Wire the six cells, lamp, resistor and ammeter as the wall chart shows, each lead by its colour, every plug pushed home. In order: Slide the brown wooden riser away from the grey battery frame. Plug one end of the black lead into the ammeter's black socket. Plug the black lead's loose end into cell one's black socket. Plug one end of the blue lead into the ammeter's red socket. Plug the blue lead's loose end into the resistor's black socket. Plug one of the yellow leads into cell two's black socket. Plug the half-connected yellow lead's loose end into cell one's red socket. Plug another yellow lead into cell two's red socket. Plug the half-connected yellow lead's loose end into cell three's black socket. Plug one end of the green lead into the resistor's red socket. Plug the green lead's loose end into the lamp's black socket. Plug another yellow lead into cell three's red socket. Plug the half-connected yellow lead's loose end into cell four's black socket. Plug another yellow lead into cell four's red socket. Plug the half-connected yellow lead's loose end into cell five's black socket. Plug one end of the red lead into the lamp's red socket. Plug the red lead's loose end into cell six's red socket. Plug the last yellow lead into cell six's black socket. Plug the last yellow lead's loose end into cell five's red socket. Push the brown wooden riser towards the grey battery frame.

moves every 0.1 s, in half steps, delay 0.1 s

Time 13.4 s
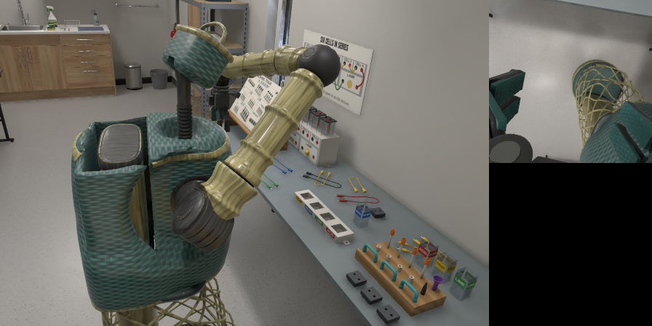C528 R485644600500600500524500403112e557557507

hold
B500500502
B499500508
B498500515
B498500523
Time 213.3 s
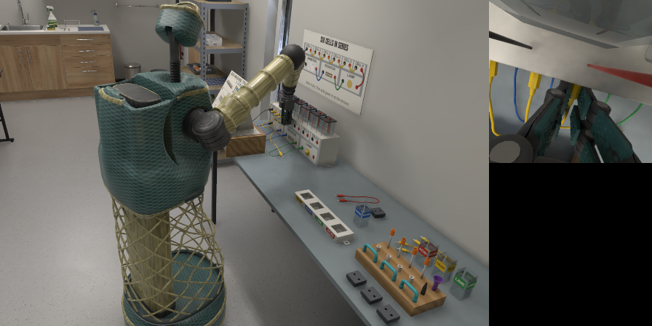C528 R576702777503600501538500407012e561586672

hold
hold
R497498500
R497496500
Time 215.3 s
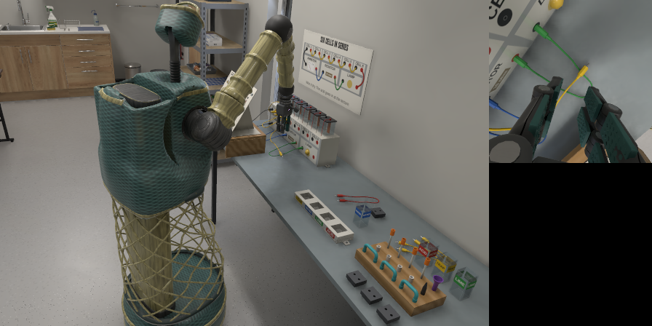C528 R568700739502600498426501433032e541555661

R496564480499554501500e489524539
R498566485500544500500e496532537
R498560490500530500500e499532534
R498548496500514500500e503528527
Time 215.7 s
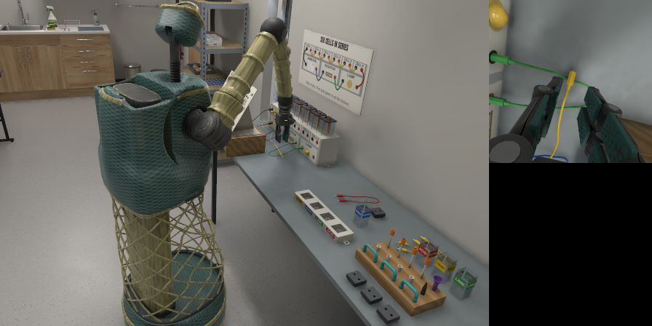C528 R567713734501600497405500469032e537560670

R497526500500504500500e502516515
Re500504506
hold
hold
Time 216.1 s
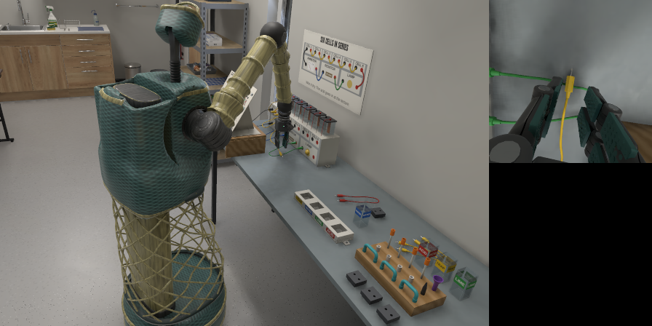C528 R567720734501600497403500475032e537564673

R500510503507496501487
R499518504516492504500
R499522507522490506500
R498522509523488507500
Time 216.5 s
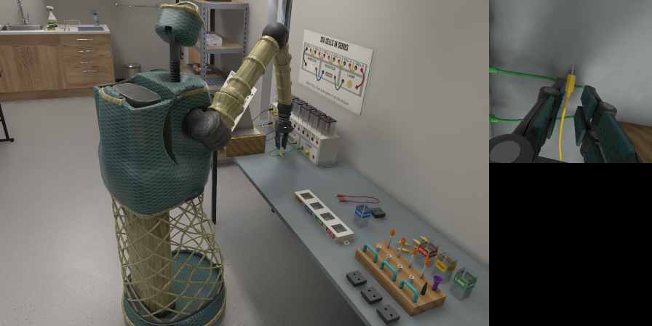C528 R566722734499600502404500472019e541564671

R496528507522490506500
R499532507517492505500
R499532504510496504500
R500530500504498501500
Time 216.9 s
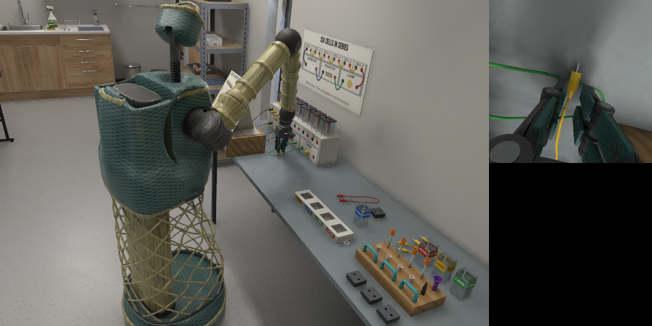C528 R566728736494598517406500465019e554569664

R499518501
hold
R499500499
R499500499500500503480
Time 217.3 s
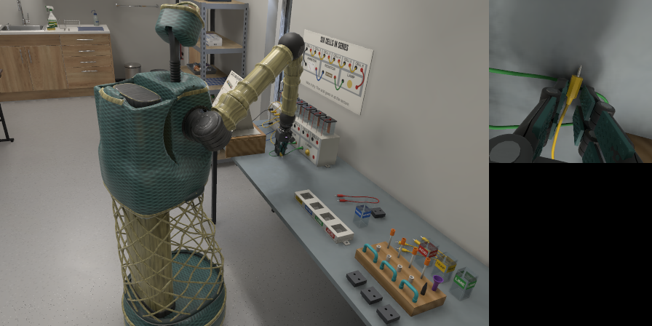C528 R566732736493598519407501464019e557573665

hold
R500502500500500500500
hold
hold
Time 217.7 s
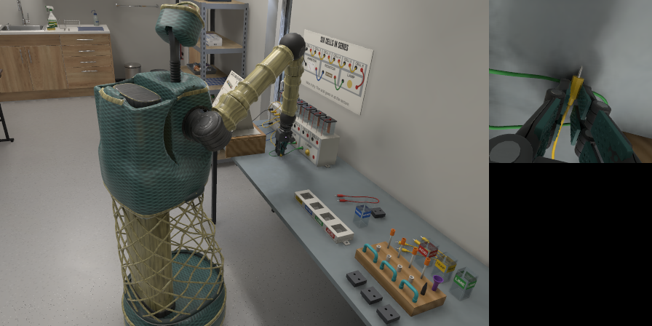C528 R566732736493598519407500464012e557573664

hold
R500478500
R499456501500498500500e496472475
R497442503499488499500
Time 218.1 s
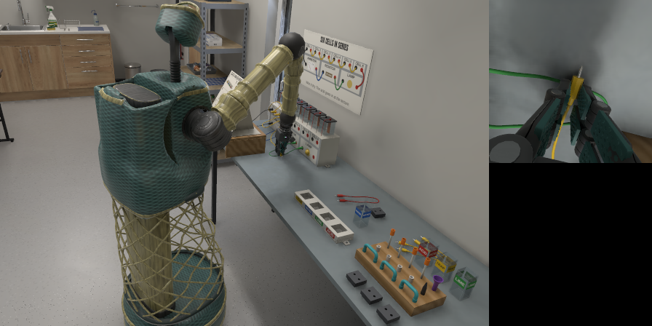C528 R566731736493598519407500464012e557572664

R497440503497476497500
R498444509494464497500
R501450511493452496500
R502454513493444496500e519500476
